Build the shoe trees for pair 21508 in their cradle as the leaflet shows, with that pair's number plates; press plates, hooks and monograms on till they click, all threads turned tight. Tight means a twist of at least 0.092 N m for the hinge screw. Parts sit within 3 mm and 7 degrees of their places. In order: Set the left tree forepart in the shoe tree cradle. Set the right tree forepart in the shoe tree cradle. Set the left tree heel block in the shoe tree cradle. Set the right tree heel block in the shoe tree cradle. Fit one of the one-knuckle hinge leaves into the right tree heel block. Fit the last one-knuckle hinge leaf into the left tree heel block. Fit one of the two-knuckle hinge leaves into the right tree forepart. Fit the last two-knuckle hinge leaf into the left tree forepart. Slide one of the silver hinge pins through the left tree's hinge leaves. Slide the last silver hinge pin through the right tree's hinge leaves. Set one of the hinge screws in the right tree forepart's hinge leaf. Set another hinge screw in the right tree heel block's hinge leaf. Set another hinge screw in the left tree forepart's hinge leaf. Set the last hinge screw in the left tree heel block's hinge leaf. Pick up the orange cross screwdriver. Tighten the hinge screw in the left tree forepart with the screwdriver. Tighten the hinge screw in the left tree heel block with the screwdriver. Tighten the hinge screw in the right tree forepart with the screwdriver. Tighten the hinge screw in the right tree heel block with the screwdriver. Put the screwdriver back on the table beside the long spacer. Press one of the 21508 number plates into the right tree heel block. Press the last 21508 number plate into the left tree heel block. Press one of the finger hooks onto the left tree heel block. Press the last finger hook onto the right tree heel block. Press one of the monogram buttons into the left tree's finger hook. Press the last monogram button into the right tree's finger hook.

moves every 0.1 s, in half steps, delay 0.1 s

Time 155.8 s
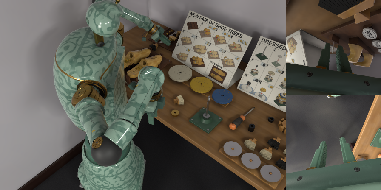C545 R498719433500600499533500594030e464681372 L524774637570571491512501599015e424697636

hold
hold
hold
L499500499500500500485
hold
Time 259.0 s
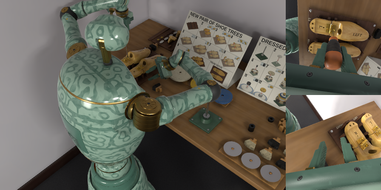C545 R491757542423562513472448581033e557715467 L459727594500600500563500578029e390689590

L501498499499384499500
L503498500499384499500
L501498499500386500500
L501498499500384500500
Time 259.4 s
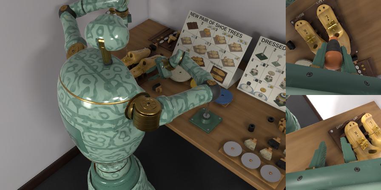C545 R491757542423562513472448581033e557715467 L460727594500600500483500599029e389686589

L500498500500386500500
L500498500499384499500
L500500500499392499500
L500506500500432500500
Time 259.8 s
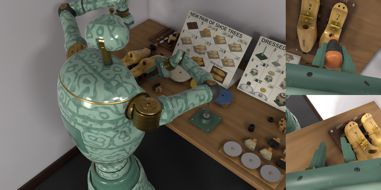C545 R491757542423562513472448581033e557715467 L460727594500600500415500552029e389684589

L500512500500474500500
L499510499
L499504499
hold
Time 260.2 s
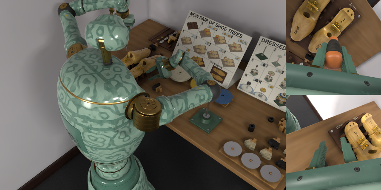C545 R491757542423562513472448581033e557715467 L460729594500600500403500524029e389683589

hold
L500502500500550500500e500502500
L499502499500598500500
L499502499500618500500
